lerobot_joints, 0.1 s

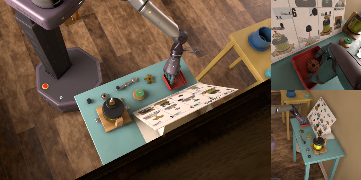R joints -48 108 -80 39 50 61 119, 708 175 821, 35 2 -94, 6 -100 0, 36, tips 15 12 124, 15 82 125, 6 44 72, -10 41 64, -22 40 56. Torso joints 820. Base. Camera 686 -430 1891, -10 36 -93, 83 55 12
{"j1.pos": -47.6, "j2.pos": 107.6, "j3.pos": -80.3, "j4.pos": 39.4, "j5.pos": 49.6, "j6.pos": 60.6, "j7.pos": 118.7, "grip.pos": 37, "thumb_x.pos": 15.2, "thumb_y.pos": 11.8, "thumb_z.pos": 124.0, "index_x.pos": 15.0, "index_y.pos": 81.6, "index_z.pos": 125.2, "middle_x.pos": 6.0, "middle_y.pos": 43.9, "middle_z.pos": 72.3, "ring_x.pos": -9.8, "ring_y.pos": 40.8, "ring_z.pos": 63.6, "little_x.pos": -22.1, "little_y.pos": 40.0, "little_z.pos": 55.8, "t1.pos": 819.5, "forward.pos": 0.0, "left.pos": 0.0, "turn_left.pos": 0.0}

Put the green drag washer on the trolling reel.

{"j1.pos": -47.6, "j2.pos": 107.6, "j3.pos": -80.3, "j4.pos": 39.4, "j5.pos": 49.6, "j6.pos": 60.6, "j7.pos": 118.7, "grip.pos": 38, "thumb_x.pos": 15.4, "thumb_y.pos": 11.8, "thumb_z.pos": 124.1, "index_x.pos": 14.9, "index_y.pos": 82.0, "index_z.pos": 125.2, "middle_x.pos": 6.0, "middle_y.pos": 43.8, "middle_z.pos": 73.8, "ring_x.pos": -9.8, "ring_y.pos": 40.6, "ring_z.pos": 66.4, "little_x.pos": -20.8, "little_y.pos": 39.6, "little_z.pos": 59.0, "t1.pos": 819.5, "forward.pos": 0.2, "left.pos": 0.1, "turn_left.pos": 0.0}
